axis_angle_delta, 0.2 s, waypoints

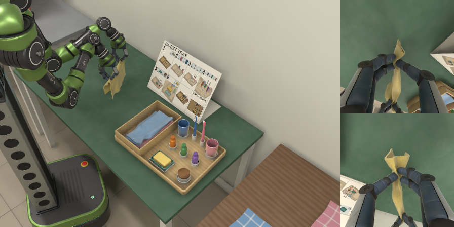R 420 132 156, 0 0 -100, -82 57 0, 0, tips 0 -7 142, 12 9 145, -12 12 145. L 516 270 156, 0 0 -100, 82 -57 0, 0, tips 0 5 142, 12 -11 145, -12 -9 145. Base. Camera 218 -1274 1312, 25 64 -72, 93 -36 0

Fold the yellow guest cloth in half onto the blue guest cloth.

right position: 0.0 -0.1 0.0; rotation: -0.37 -0.60 -0.71 0.1; thumb: 0.0 0.8 -0.4; index: 0.0 -0.9 -0.4; middle: 0.0 -0.7 -0.3
left position: 0.0 0.0 0.0; rotation: -0.13 -0.96 -0.24 0.1; thumb: 0.0 -0.9 -0.4; index: 0.0 0.9 -0.4; middle: 0.0 0.8 -0.4
base: -1.3 -0.7 -6.8
